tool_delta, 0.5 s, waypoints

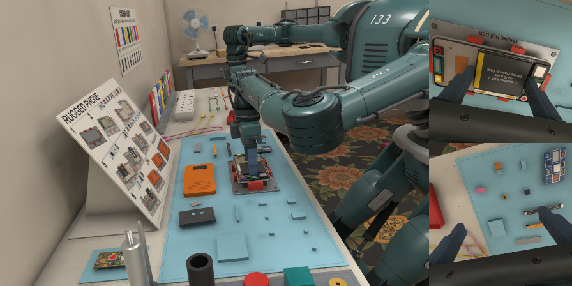R 59 275 1106, 0 100 0, 3 0 -100, 110. L 60 366 804, 0 100 0, 3 0 -100, 77. Base. Camera 408, -3 35 94, 100 9 0

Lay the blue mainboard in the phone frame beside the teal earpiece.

L500500494500499500485 B500500500
